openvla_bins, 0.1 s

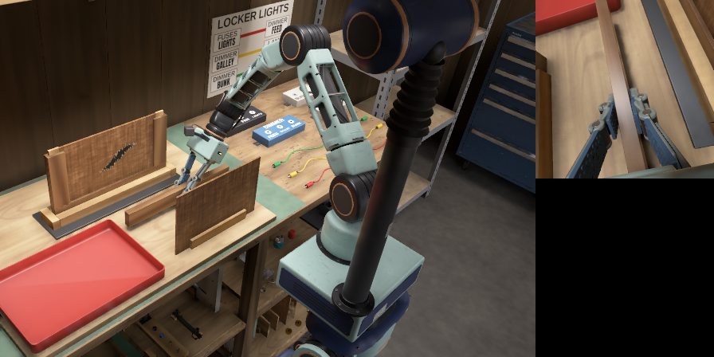R -243 39 1557, -50 86 8, -73 -47 50, 18. Base. Camera 1026, 12 -80 -58

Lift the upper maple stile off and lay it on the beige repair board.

127 131 131 128 128 128 0 128 128 128
